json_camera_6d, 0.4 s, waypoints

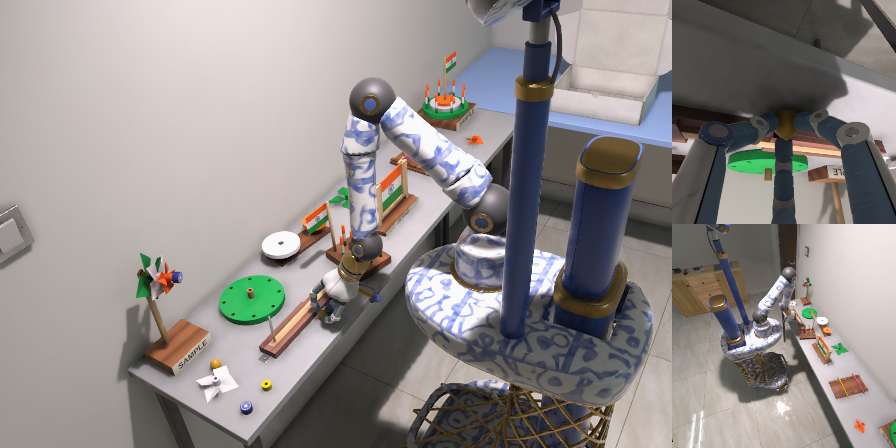R -29 219 1546, -39 68 62, -63 29 -72, 18, tips 0 -15 147, 15 10 147, -15 8 146. Base. Camera 1106, -11 -80 -59
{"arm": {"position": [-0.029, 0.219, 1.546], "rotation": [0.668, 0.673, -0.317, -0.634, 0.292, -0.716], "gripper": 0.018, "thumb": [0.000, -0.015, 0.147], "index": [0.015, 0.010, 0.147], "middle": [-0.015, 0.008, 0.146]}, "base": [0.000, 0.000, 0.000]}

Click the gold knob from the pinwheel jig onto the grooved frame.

{"arm": {"position": [-0.013, 0.223, 1.540], "rotation": [0.670, 0.669, -0.321, -0.635, 0.293, -0.714], "gripper": 0.003, "thumb": [0.000, -0.009, 0.144], "index": [0.008, 0.003, 0.143], "middle": [-0.008, 0.006, 0.144]}, "base": [0.000, 0.000, 0.000]}
